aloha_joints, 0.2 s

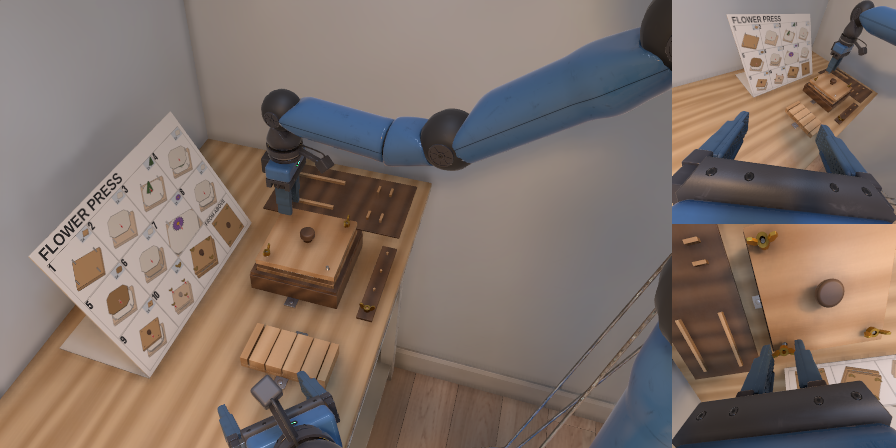R joints 10 41 48 0 -89 -10, 656 -314 909, 0 0 -100, -1 100 0, 31. L joints 26 -7 127 55 -91 125, 472 205 1073, 61 -61 -50, -71 -71 0, 94. Torso joints 759. Base. Camera 265 556 1757, 23 -68 -69, -95 -31 0
[0.461, -0.123, 2.219, 0.964, -1.587, 2.181, 1.00, 0.170, 0.715, 0.843, 0.001, -1.555, -0.180, 0.33, 0.759, 0.000, 0.000, 0.000]

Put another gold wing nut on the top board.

[0.461, -0.123, 2.218, 0.964, -1.587, 2.181, 1.00, 0.170, 0.716, 0.826, 0.001, -1.538, -0.181, 0.27, 0.759, 0.000, 0.000, 0.000]
